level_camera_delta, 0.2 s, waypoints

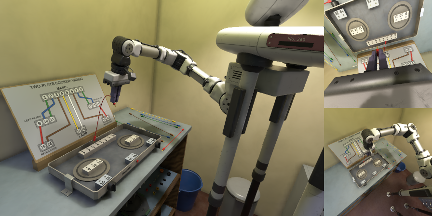R -180 261 751, -16 99 5, -50 -4 -87, 7. Base. Camera 539, 3 35 94, 100 -9 0

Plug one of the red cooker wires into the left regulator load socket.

R490526447509499514493 B500500500
